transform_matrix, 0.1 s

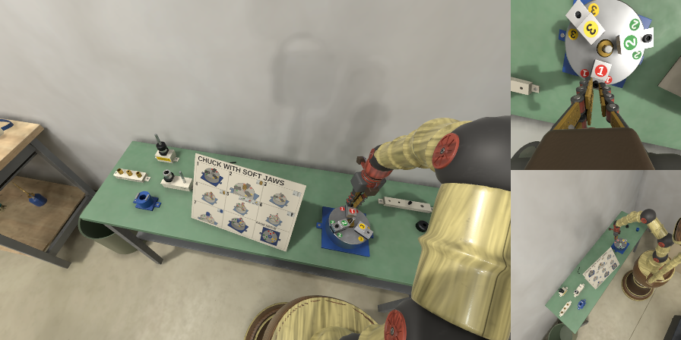R 550 -75 117, 1 1 -100, -34 94 0, 11. Base. Camera 50 206 922, 57 12 -81, 21 -98 0
matrix: -0.941 -0.339 0.006 0.550 -0.339 0.941 0.006 -0.075 -0.008 0.004 -1.000 0.117; gripper: 0.011
base: 0.000 0.000 0.000

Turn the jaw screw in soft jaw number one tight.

matrix: -0.941 -0.338 0.005 0.550 -0.338 0.941 0.007 -0.075 -0.006 0.005 -1.000 0.117; gripper: 0.026
